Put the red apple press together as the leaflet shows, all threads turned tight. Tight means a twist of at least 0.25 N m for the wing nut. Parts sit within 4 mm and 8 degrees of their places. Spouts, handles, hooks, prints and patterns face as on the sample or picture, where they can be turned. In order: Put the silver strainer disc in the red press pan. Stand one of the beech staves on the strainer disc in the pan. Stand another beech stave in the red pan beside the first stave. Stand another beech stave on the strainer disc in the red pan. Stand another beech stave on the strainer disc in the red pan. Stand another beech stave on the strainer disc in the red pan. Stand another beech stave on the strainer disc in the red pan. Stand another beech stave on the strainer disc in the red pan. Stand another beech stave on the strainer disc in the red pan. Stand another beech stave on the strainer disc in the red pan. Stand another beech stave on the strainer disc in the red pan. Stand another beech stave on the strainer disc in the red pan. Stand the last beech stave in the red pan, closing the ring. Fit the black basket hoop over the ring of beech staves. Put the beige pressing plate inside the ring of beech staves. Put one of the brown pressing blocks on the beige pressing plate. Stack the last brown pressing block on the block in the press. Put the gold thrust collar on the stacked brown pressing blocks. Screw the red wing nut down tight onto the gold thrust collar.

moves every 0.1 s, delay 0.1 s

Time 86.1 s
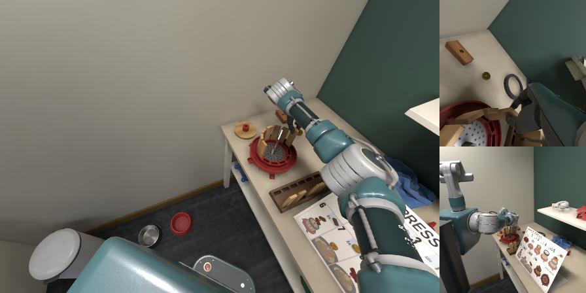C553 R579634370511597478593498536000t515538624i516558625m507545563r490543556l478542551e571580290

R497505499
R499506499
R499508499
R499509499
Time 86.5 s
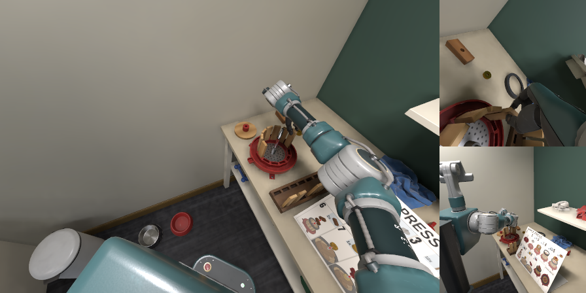C553 R579636370512597478593497536000t515538624i516558625m507545563r490543556l478542551e570581290

R499510499
R499509499
R499507499
R498503499
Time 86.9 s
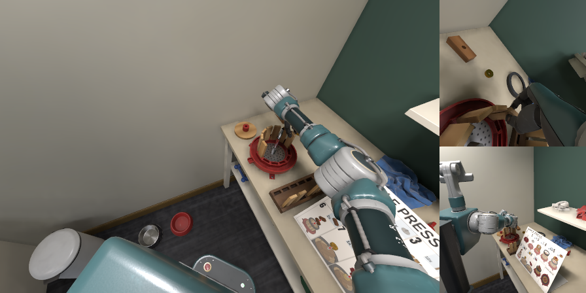C553 R579640370512597478593497536000t515538624i516558625m507545563r490543556l478542551e569582290

R498501499
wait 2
Rt501507498i501493498
R499500498t501500500i500499500
R499499498t500499500i500501500
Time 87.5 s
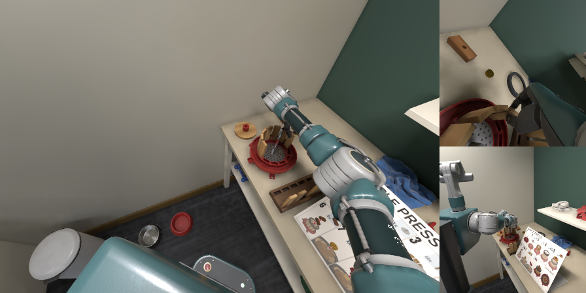C553 R579640370512597478593497536000t515538624i516558625m507545563r490543556l478542551e569582290

Rt500498500i500501500e500496502
R498498499t500498500i500502500
R499494499t500498500i500503500
R499487498t500491500i499509500m500499504r500499504l500499503
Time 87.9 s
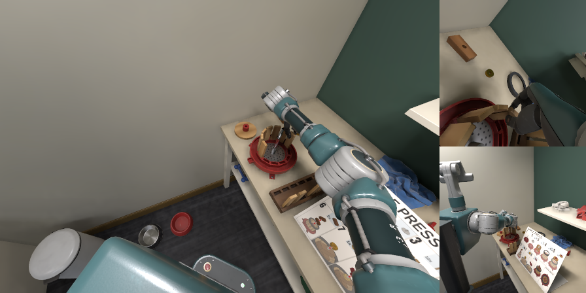C553 R579640370512597478593497536002t515535624i516560625m507545563r490543556l478542551e570581290

R500480497t500489500i499509500
R501480489m500499508r500498507l501498506
R503483478l500499504
R507486465r500500504l500500503
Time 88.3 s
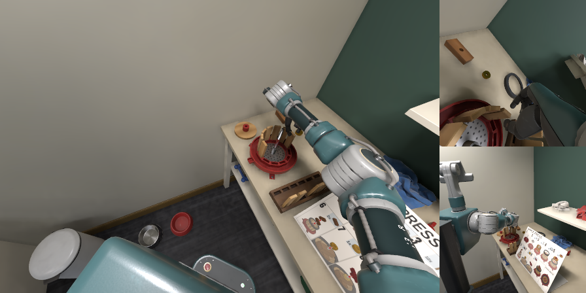C553 R579633367512597478593497536016t515525624i515569625m507543569r490541561l478540555e577580287

R509488459m499500502r500500502l500500502
R508491462m499500502r500500502
R505493472
R501496486m500500502r500500502l501500501
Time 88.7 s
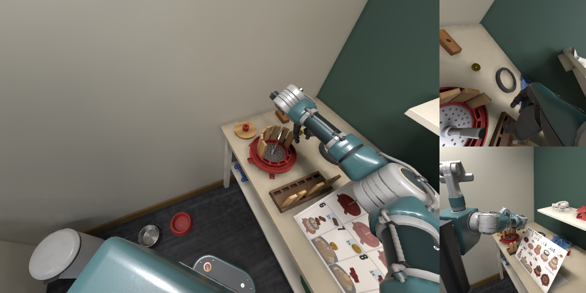C553 R582629354512597478593497536017t515524624i515570625m506543572r490541564l478540558e588583279

R500498495m500500502r500499501
hold
Rl500499501
hold
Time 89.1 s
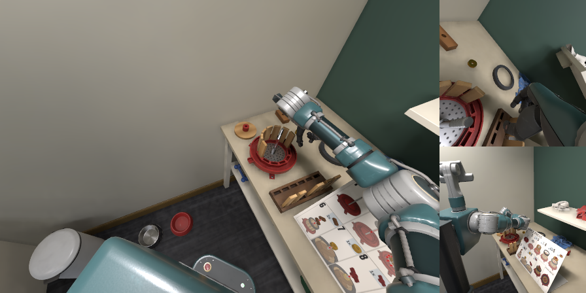C553 R583628350512597478593497536017t515524624i515570625m506543574r490540566l479540559e591583276

R498494500e500492501
R498486500e500484501
R499478500e500477501
R499474499e500476500
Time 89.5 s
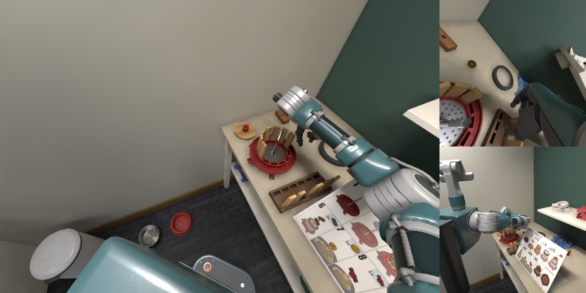C553 R583628350512597478593497536017t515524624i515570625m506543574r490540566l479539560e591581277

R499472499e500475501
R498475499e500477501
R498479499e499480501
R498484499e499482500
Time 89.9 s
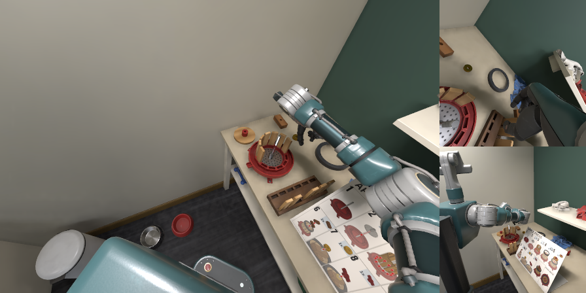C553 R583626350512597478593497536017t515524624i515570625m506543574r490540566l479539560e592580277

R499491499e498487500
R499497499
hold
hold
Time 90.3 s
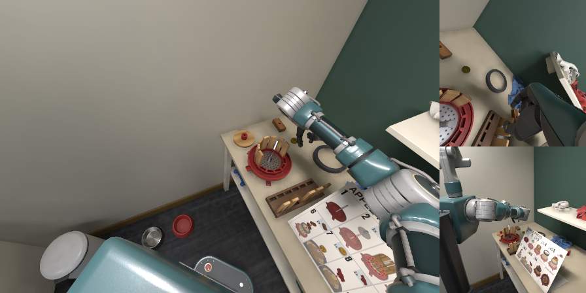C553 R583629350512597477593497536017t515524624i515570625m506543574r490540566l479539560e591583277

hold
R499501497500497501500
R499504493499493501500
R501507489498488501500
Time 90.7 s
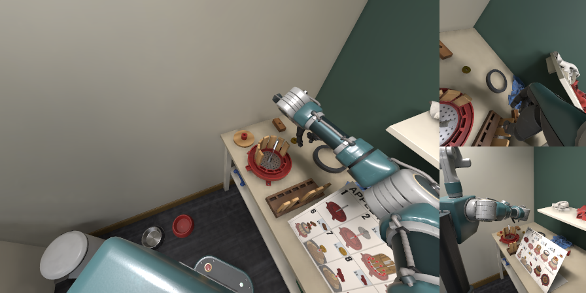C553 R583629349511597478592498538017t515524624i515570625m506543574r490540566l479539560e593583275

R502508486497484500500
R502510485496482500500
R501511485496482500500
R501511485496482500500
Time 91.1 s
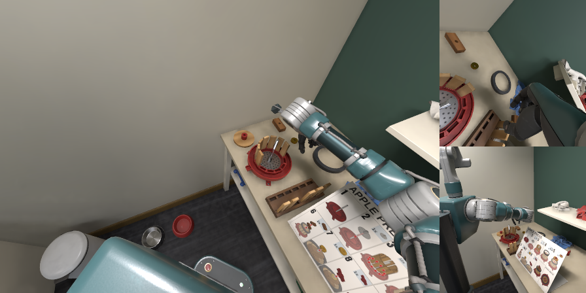C553 R585633344516596476581501558017t515524624i515570625m506543574r490540566l479539560e599584268

R501511484497482500500
R501511484497482500500
R502511484496482500500e516496480
R502510485496482500500
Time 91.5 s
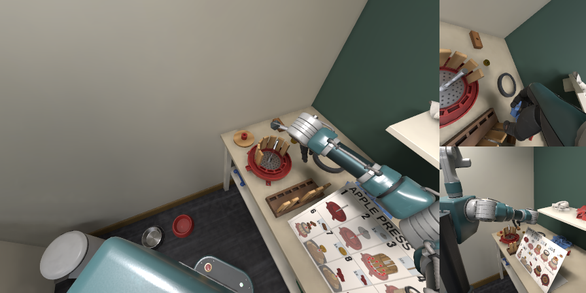C553 R586638338522595477564504577017t515524624i515570625m506543574r490540566l479539560e606584259

R501510485497482499500
R501511484497482499500
R501511484497482499500
R502511484497482498500
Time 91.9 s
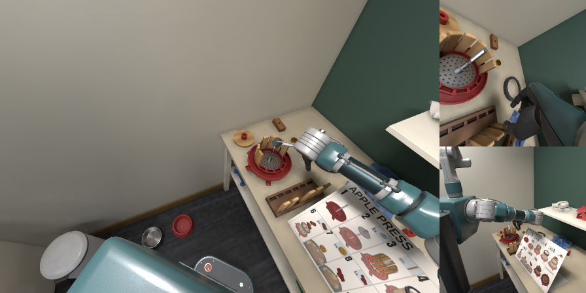C553 R587642333529593478545507589017t515524624i515570625m506543574r490540566l479539560e610583253

R501511484497482498500
R501511484497482498500
R502510484497482498500
R502511483498482498500
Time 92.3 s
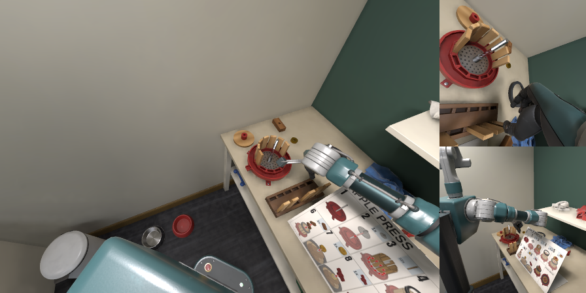C553 R588647326537592484517510598017t515524624i515570625m506543574r490540566l479539560e615582242

R502511484498482497500
R501512484498482497500e508493481
R501511484498482497500e507492482
R502510484498483497500e507493481
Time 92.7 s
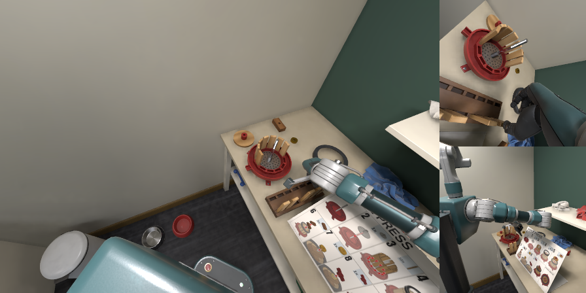C553 R589651320543590491495513599017t515524624i515570625m506543574r490540566l479539560e617581236

R502510484499484498500e506493481
R501508488499488498500e505495484
R500505492499491498500
R499503496
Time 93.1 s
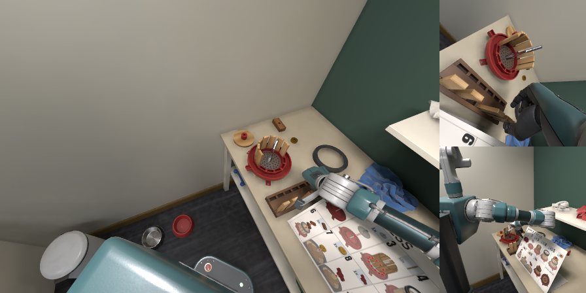C553 R591655315547588499474515595017t515524624i515570625m506543574r490540566l479539560e619578230

R499500498500498500500
hold
hold
hold
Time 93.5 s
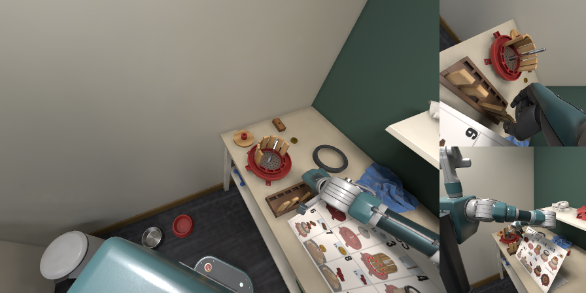C553 R591656314548588501470516594017t515524624i515570625m506543574r490540566l479539560e620578228

hold
R499499500
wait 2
R499506500t500503500i500497500
R499513500t500505500i500495500
R498517499t500505500i500495500
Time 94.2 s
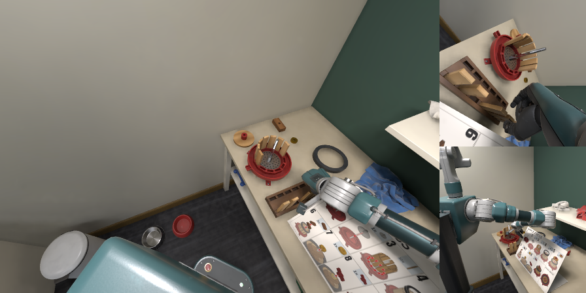C553 R591657314548588501470516594016t515525624i515569626m506543574r490540566l479539560e620578228

R498515499t500505500i500494500
R498512499t500504500i500494500
R499508499t500504500i500494500
Rt500504500i501494500
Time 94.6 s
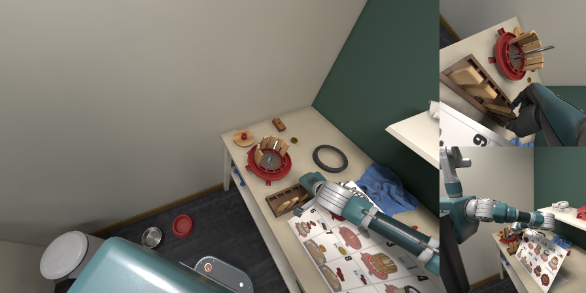C553 R591664314548588501470516594006t515532624i515561626m506543574r490540566l479539560e618582229

R499500500t500504500i501494500
Rt500504500i501494500
hold
Rt501505498i501494497l500501499
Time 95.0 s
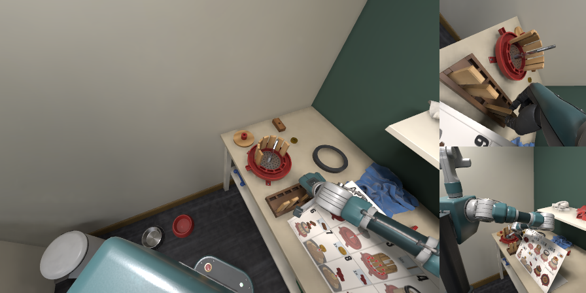C553 R591664314548588501470515594001t515534625i516557626m506543574r490540566l479539560e618582229

R499498499t501511496i502489495m500500497r500500497l501501498
R499491499t501515495i502486494l501500497
R498483500501501499500m500500497r500500497l501500497
R496481502501503499500m500500497r500500497
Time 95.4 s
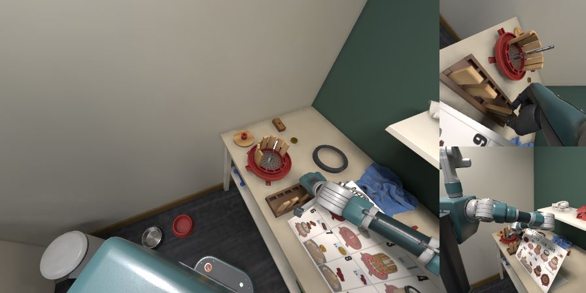C553 R591661314548588501470515594000t515535624i516556625m506543571r490540563l479539557e619581229

R492485505501505500500m500500497r500500497l501500498
R486487511501509501500m500500497r500500497l500500498
R480487515501513500500e493506525
R476487519502516500500t502513496m500500497r500500497l500500498e488509533
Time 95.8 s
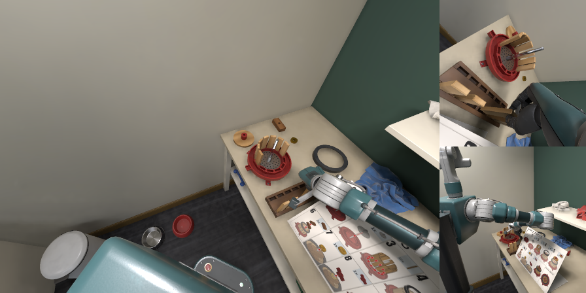C553 R587656317547588498479514597000t514536624i516556625m506544568r490539560l479539555e618581232

R474487522503517500500
R473490522503518500500m500500497r500501498l500501498
R472492521503518500500
R472494522503518499500m500501497
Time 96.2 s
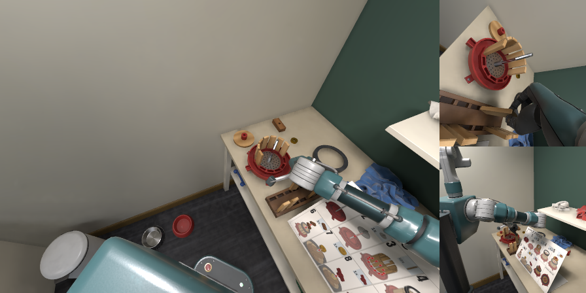C553 R576651326545588488507510599000t514536624i516556625m506544565r491540558l479540552e610588249

R472495522503518499500r499501499l500501499
R471497523502518499500e469511538
R471499523502518499500e466509537
R472499523503518499500t503513496r500502499l500501499e463509535
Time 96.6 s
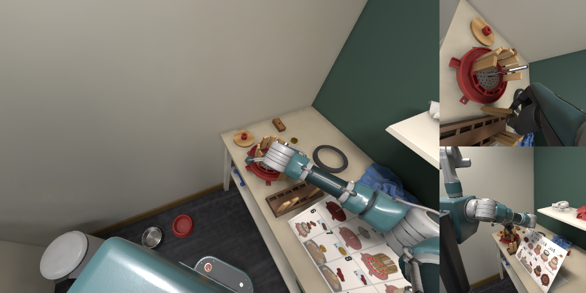C553 R566650334542589480529507595000t514536624i516556625m506545563r490541557l478541552e600592261

R472499523503518499500e461509532
R473499522503517498500
R474499521502516498500
R479500516502513499500
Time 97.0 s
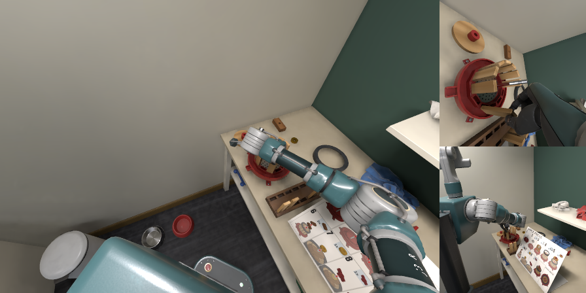C553 R554649345537589473555503584000t515536624i516556625m506545563r490543556l478542551e580596277

R484500511502509499500
R492500505501505499500
hold
hold
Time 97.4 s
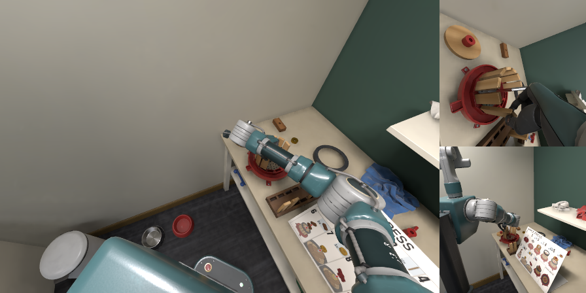C553 R551650348536589470562501578000t515536624i516556625m506545563r490543556l478542551e574596281

R499499499
R499499500
R501500502499501502500
R503501504498502504500
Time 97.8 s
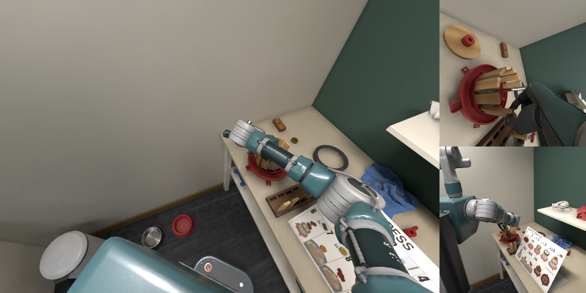C553 R551650348535589470562502578000t515536624i516556625m506545563r490543556l478542551e574596281

R504501504497503504500
R502502503497503503500
R500503502
R499505500
